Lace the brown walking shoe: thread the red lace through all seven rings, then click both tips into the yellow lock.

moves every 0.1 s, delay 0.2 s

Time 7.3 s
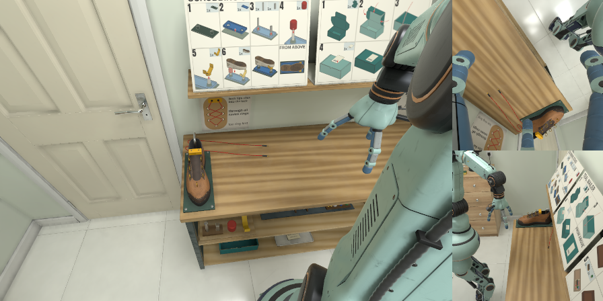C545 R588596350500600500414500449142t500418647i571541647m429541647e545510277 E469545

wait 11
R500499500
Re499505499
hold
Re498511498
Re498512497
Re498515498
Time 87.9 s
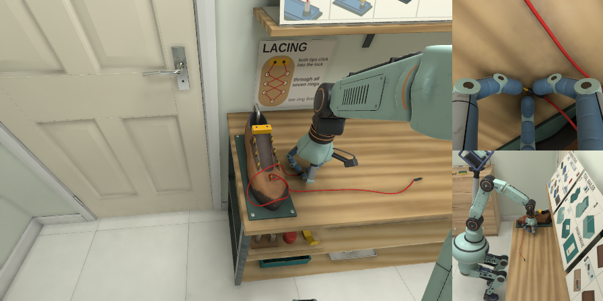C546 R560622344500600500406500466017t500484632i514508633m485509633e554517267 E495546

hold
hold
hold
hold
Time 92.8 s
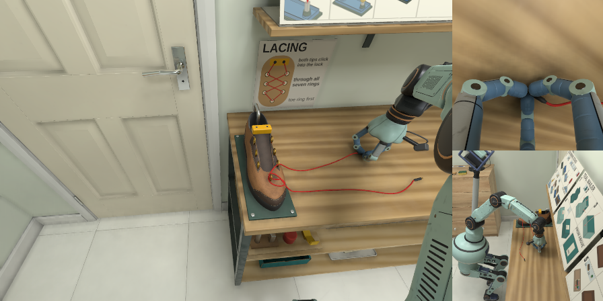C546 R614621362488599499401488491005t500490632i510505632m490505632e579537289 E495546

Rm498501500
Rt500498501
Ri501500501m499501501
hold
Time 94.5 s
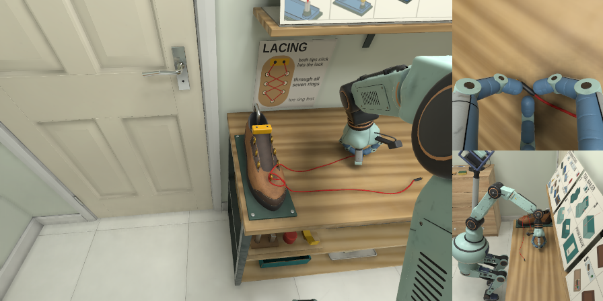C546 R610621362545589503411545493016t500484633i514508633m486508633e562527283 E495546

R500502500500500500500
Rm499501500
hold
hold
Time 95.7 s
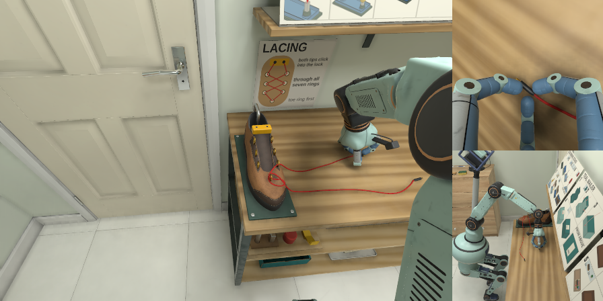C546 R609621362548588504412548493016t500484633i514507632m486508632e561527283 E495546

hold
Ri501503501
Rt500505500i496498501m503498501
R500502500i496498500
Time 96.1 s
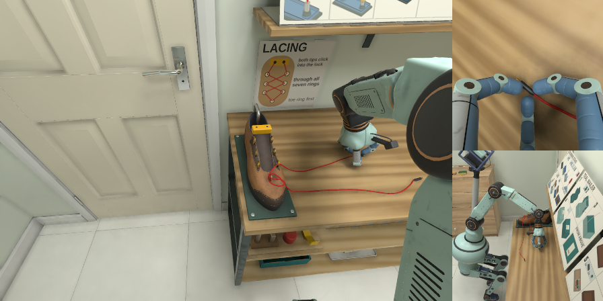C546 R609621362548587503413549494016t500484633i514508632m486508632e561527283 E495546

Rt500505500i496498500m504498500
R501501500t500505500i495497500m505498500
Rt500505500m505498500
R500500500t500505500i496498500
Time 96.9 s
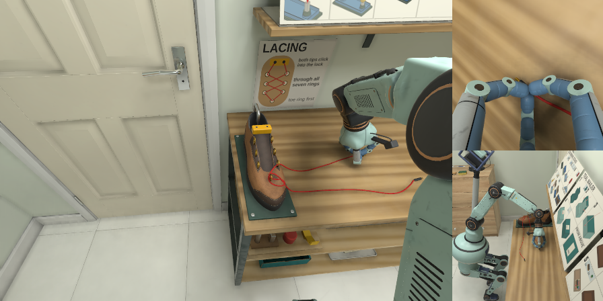C546 R609621362548587503413548494003t500493633i509505634m490505634e561527283 E495546

hold
hold
Rt500501500i496499497m504498497
Rt500497501i499501498m501500498
Rt500492501i503503499m497503499
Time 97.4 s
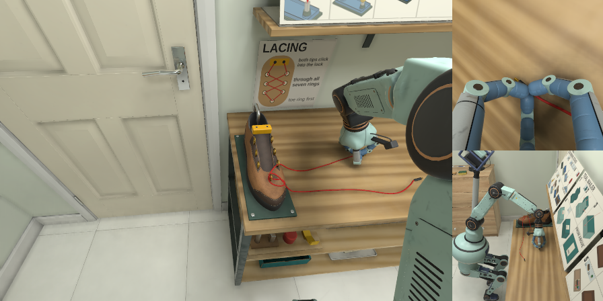C546 R609621362548588503413548494002t500493631i509504633m491505633e561527283 E495546

Rt500491501i505504499m495504499
Rt500493501m495503501
Rm496502501
Ri502501501m497502501
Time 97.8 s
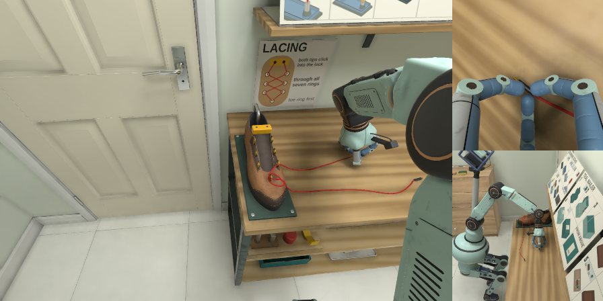C546 R609621362548588503413548494012t500485632i512507632m488507631e561527283 E495546

Ri502501501
Rm498502501
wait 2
R502501500500499501500m498501502
R503501500501498501500i501501501
hold
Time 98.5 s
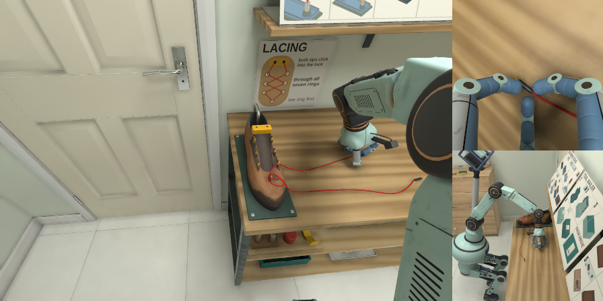C546 R609621362548588503413548493017t500483633i514508632m486508632e561527283 E495546

Rm499501502
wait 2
Rt500505500i496498501m504498501
Ri496498500m505498500
R501501500t500505500i496497500m505498500
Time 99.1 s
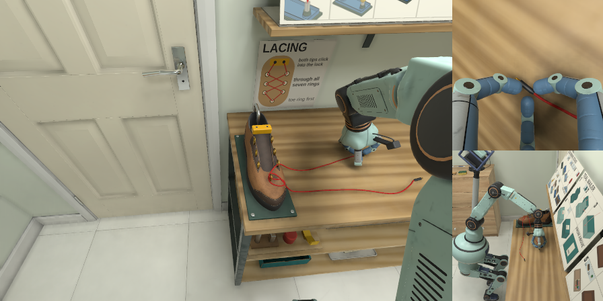C546 R610621362547588505412547492017t500483633i515508633m485508633e561527283 E495546

Rt500505500i495497500m505497500
R500500500t500505500m505497500
Rt500505500i495498500m505497500
Rt500505500i499500499m501500499
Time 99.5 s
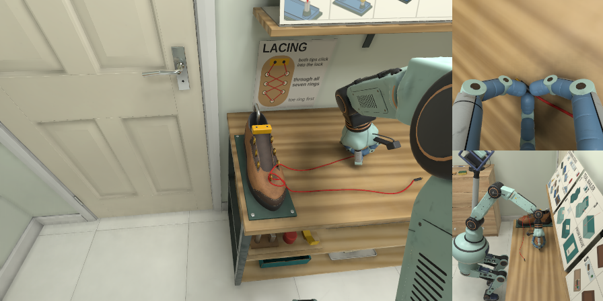C546 R610621362547588505412547492005t500490633i510505633m491505633e561527283 E495546

Rt500501498i496498496m504498496
Rt500501498i495497495m505497495
hold
hold
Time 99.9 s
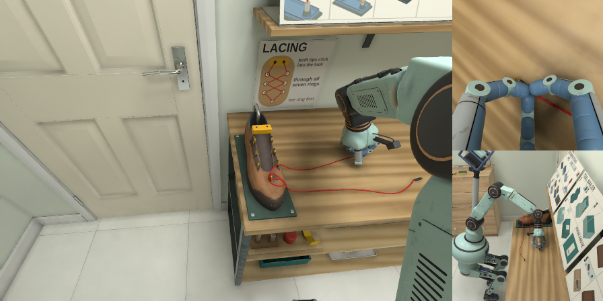C546 R610621362547588505412548492002t500493632i510505634m491505634e561527283 E495546

hold
hold
hold
R500498500
R500495500
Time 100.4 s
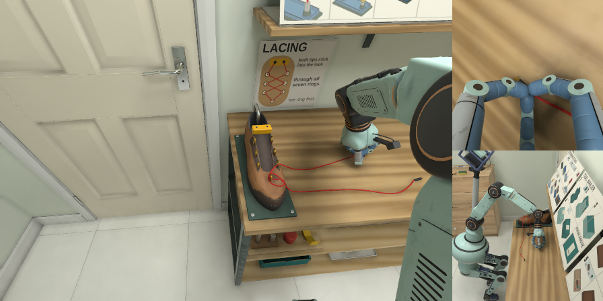C546 R610621362547588505412548492002t500493631i509504633m491504634e561527283 E495546

R499493500501503502500
R497492500504506505500
R495492499508512510500
R494492499511517515500
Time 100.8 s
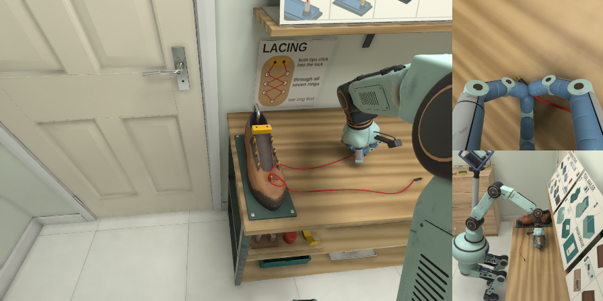C546 R610619362546589504411546496002t500493631i509504633m491504633e561526282 E495546

R493493498512520517500
R492493497511521516500
R490491494509522515500
R488491491507523513500
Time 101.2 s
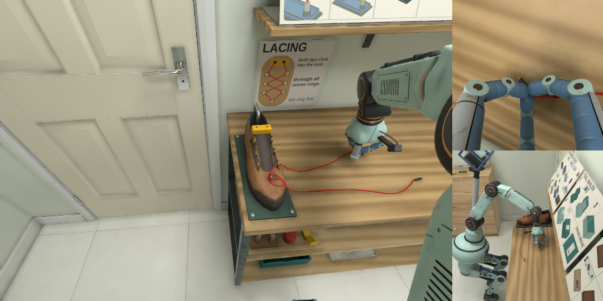C546 R606616361528596510406525526002t500493631i509504633m491504633e563524278 E495546

R485490485504526509500
R484489480500527507500
R483487479498528507500
R484488479498527506500
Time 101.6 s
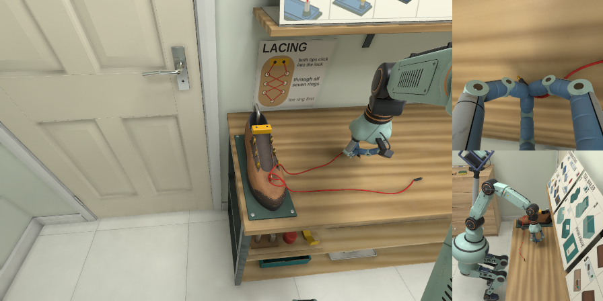C546 R600611356516598511420506560002t500493631i509504633m491504633e562520273 E495546

R484488479498527506500
R483488479497528506500
R483488480497528506500
R483488482498527507500
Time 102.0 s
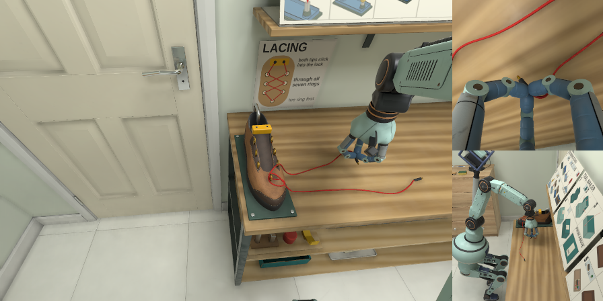C546 R593606346509600503451502587002t500493631i509504633m491504633e559517267 E495546

R482487484498528507500
R482488487498528508500
R481488490498527508500
R480488493498527508500
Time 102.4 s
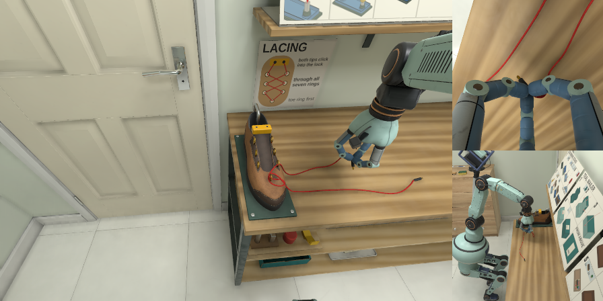C546 R585601339500600498491502600001t500493631i509504633m491504633e557514261 E495546

R479488496498527509500
R479488498498527509500
R479488500499527509500
R478488501499526509500
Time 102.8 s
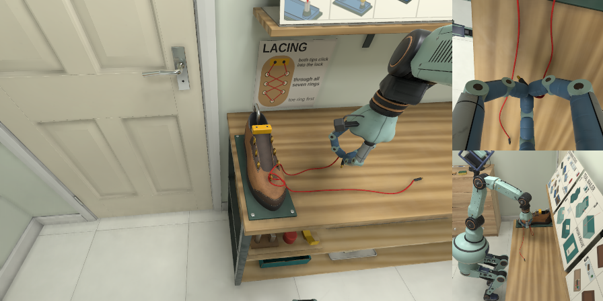C546 R576595336487599499532505595001t500493631i509504633m491504633e556513257 E495546

R478488501499526510500
R478489501499527510500
R478488501499527510500
R477489501499526510500
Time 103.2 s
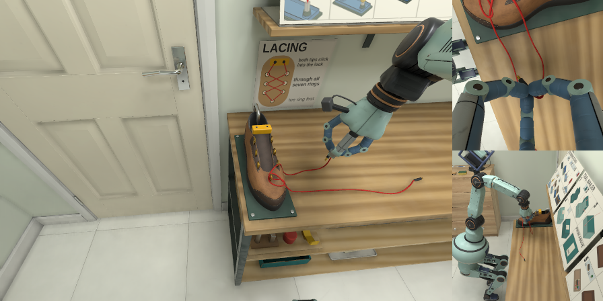C546 R566590336474596505565513575001t500493631i509504633m491504633e554511253 E495546

R474491501499526510500
R471495502500526511500
R468501502501522512500
R466507502502518512500
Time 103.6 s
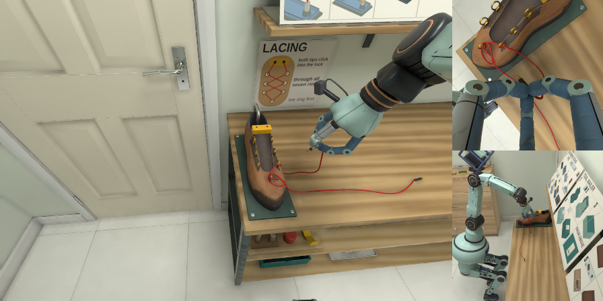C546 R555586337465592516586525543001t500493631i509504633m491504633e552510246 E495546

R465511503502514512500
R466513503502511512500
R472512503503509510500
R480510502502506507500
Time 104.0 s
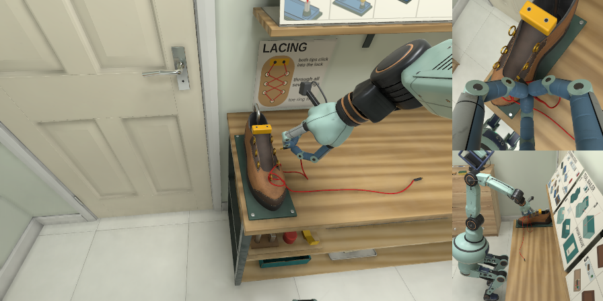C546 R539589339455585528589540521001t500493632i509504633m492504633e551508240 E495546

R489505500501503504500
R496502500
hold
hold
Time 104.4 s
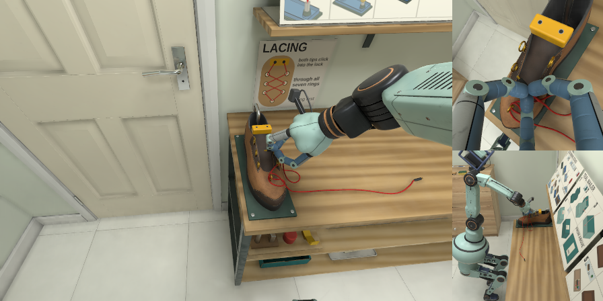C546 R532592339450580534587548515001t500493632i509504633m492504633e551508238 E495546

hold
hold
hold
R497502501500502496500
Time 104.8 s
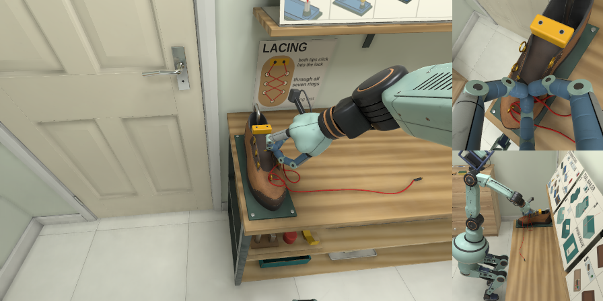C546 R532592339450580534586548515001t500493632i509504633m492504633e551508238 E495546

R493504502500503492500
R490505502499504490500
R490504503499504490500
R490503503500502494500
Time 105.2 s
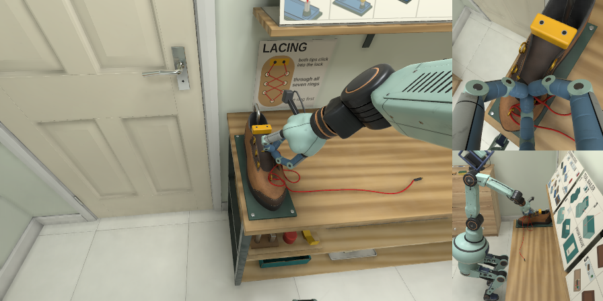C546 R530593340457583535590541512001t500493632i509504633m492504633e552508237 E495546

R491503502
R492503502
R492503502500500501500
R493503501500498505500
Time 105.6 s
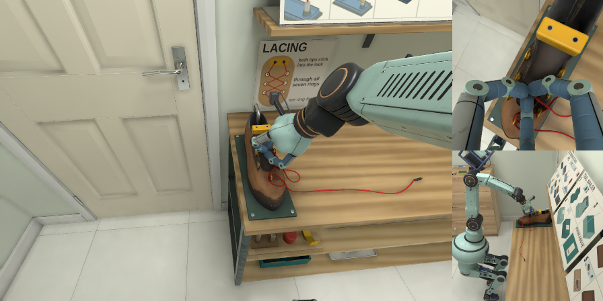C546 R526595341464586536593535510001t500493632i509504633m492504633e553508237 E495546

R493502500501496509500
R495501501501496511500
R497500500501496510500
R498500500501497506500i495498497
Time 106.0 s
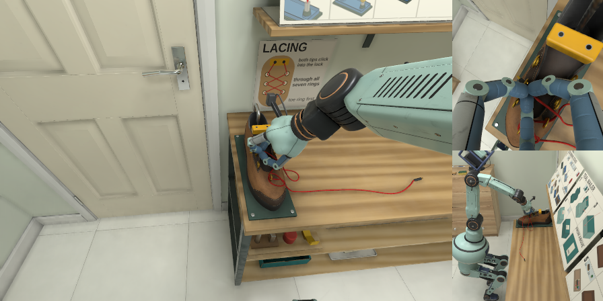C546 R523596342456583535590542513001t500493631i509504633m492504633e553508239 E495546

R499500500500499502500
hold
hold
hold
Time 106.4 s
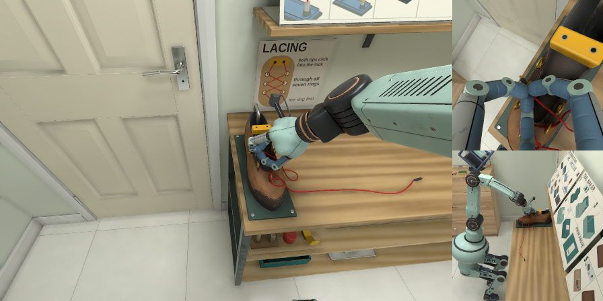C546 R522596342449579534586549516001t500493631i509504633m492504633e552509241 E495546

R499499500500497502500
R499499500500494504500
R500499500500493505500
R499499500500493504500
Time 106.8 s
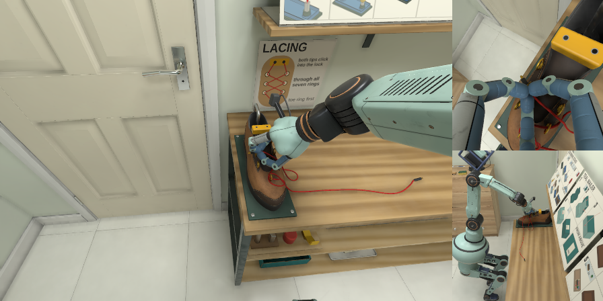C546 R522596342446578532584551518002t500493631i509505633m491504633e552509242 E495546

R499499500500495502500
Rm505497496
hold
hold
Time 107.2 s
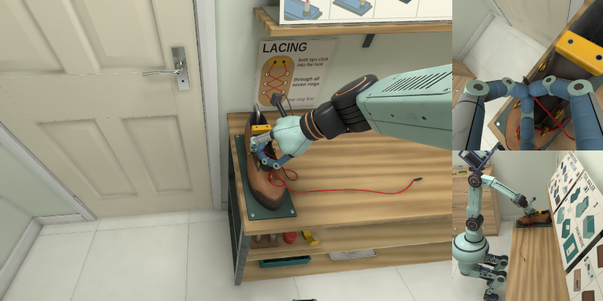C546 R521596341440576527580554525002t500493631i509505633m491505634e552510246 E495546

hold
R500500500
hold
hold
hold
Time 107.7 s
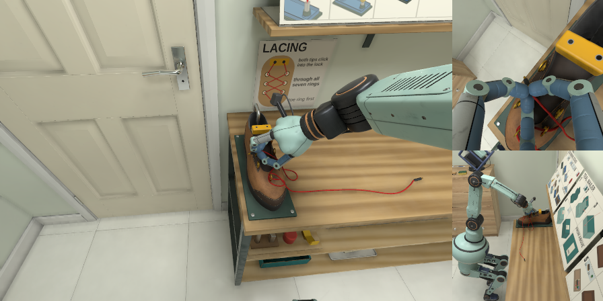C546 R522596342440575527580554525002t500493631i509505633m491504633e552510246 E495546

R500500500
hold
hold
hold
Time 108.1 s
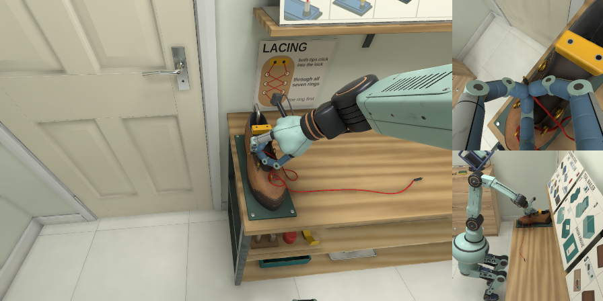C546 R522596342440575527580554525001t500493631i509505633m491504633e552510246 E495546

hold
Rt500499500i497499498m504499498
Rt500497501i499500499m501500499
Rt500496501i501501499m500501499
Rm499501499
Rm499502499
hold
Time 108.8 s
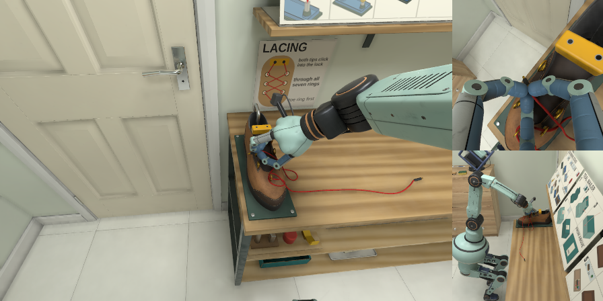C546 R522596342440575527580554525003t500491632i509505633m491504633e552510246 E495546

Rm500501500
Rt500497500i503502500m498501500
hold
hold
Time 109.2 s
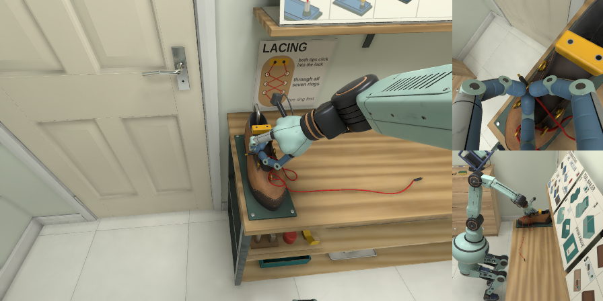C546 R522596342440575527580554525006t500489633i510505632m490506632e552510246 E495546

hold
hold
hold
hold
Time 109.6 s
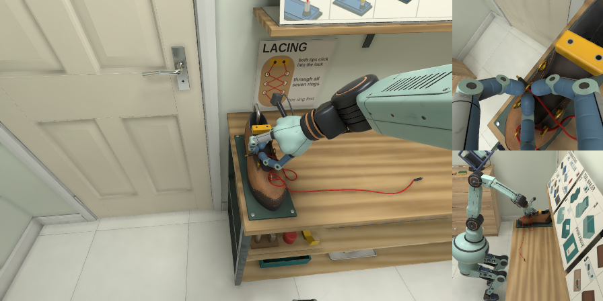C546 R522596342440576527580554525011t500486633i512507632m489507632e552510246 E495546

hold
hold
hold
hold
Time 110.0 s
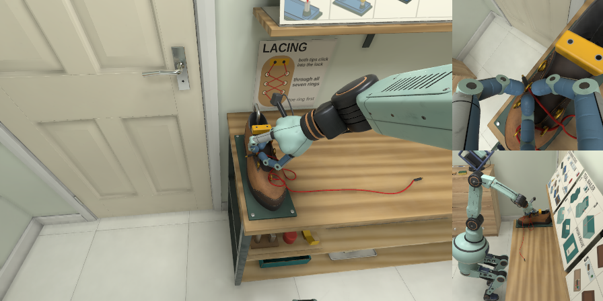C546 R522596342440576527580554525012t500486633i512507632m488507632e552510246 E495546

hold
hold
R500499500500499499500t500499500m499501500
R498496499499496495500
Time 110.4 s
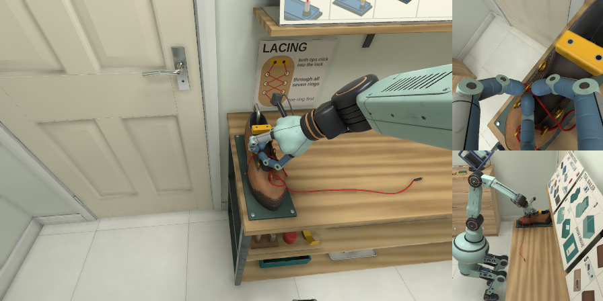C546 R522596342440576527580554525012t500486633i512507632m488507632e552510246 E495546

R496493498497492491500
R495491498496487486500m499500500
R494491498495484482500t500499500i501501500m499500500
R494492499495483479500
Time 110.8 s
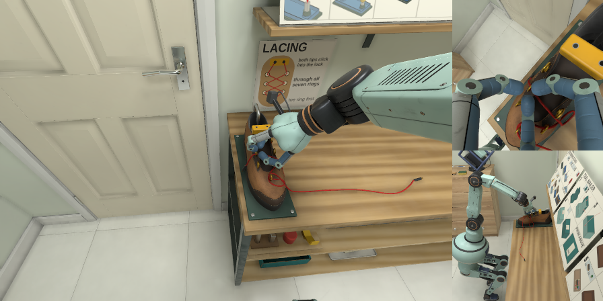C546 R521594341444580522582549529013t500485633i512507632m488508632e553510247 E495546

R493494500496482477500t500499500
R492496501496482477500
R491498502495481476500
R491500503495481476500
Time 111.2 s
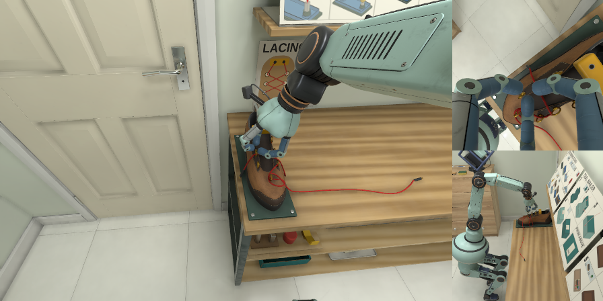C546 R519591340468594505584526548015t500484633i513508632m487508632e552511253 E495546

R490501503496481476500
R491501502495480476500
R492502501494480476500
R492504501494481476500
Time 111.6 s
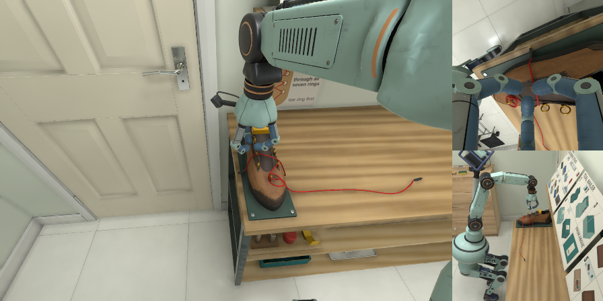C546 R516591341503600495571501570015t500484633i513508632m487508632e546516263 E495546

R492505500494481476500
R494507500493481476500
R495508500493481476500
R495508500492481476500
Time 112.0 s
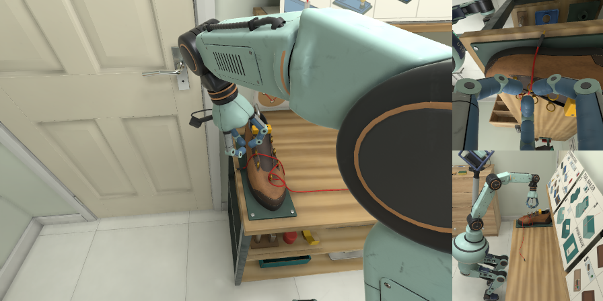C546 R513592341540591493545487588015t500484633i513508632m487508632e535522273 E495546

R496509499492481476500
R497510498492481476500
R497510498492482477500
R497508499493486481500
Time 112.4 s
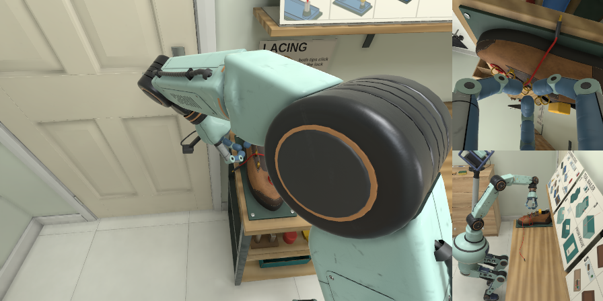C546 R512595341571571500513487598015t500484633i513508632m487508632e524529277 E495546

R498506499495489486500
R500504499497494492500
hold
hold
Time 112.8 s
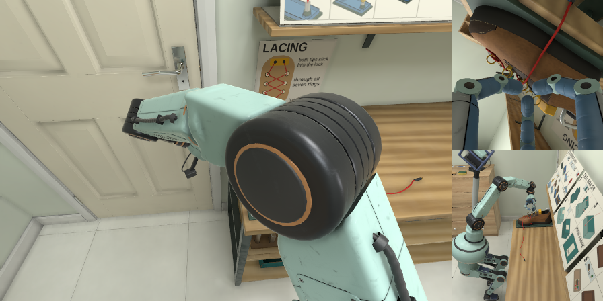C546 R511598341587549512488497599015t500484633i513508632m487508632e517534279 E495546

hold
hold
hold
hold
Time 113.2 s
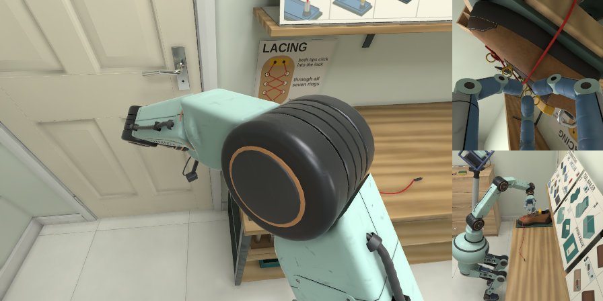C546 R511598341588546513487498599015t500484633i513508632m487508632e516534279 E495546

hold
hold
hold
hold
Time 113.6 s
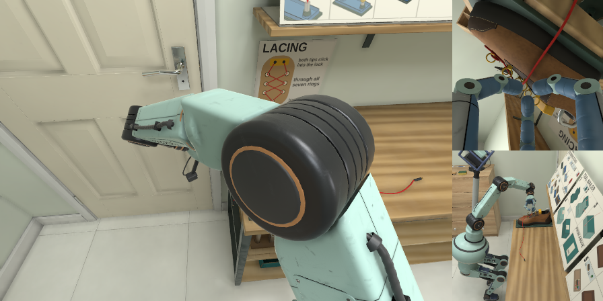C546 R512598341588546513487498599015t500484633i513508632m487508632e516534279 E495546

hold
hold
hold
hold
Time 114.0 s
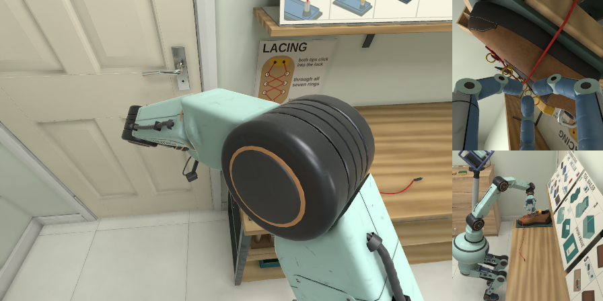C546 R512598341588546513487498599015t500484633i513508632m487508632e516534279 E495546

hold
hold
hold
hold
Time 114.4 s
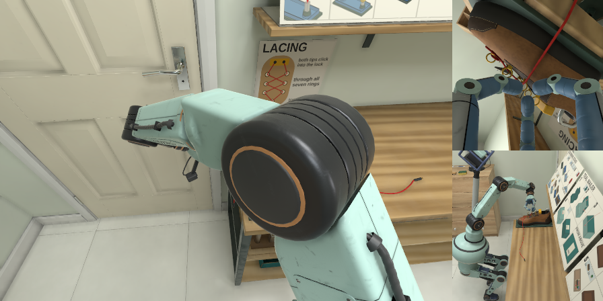C546 R512598341588546513487498599015t500484633i513508632m487508632e516534279 E495546

hold
hold
hold
hold
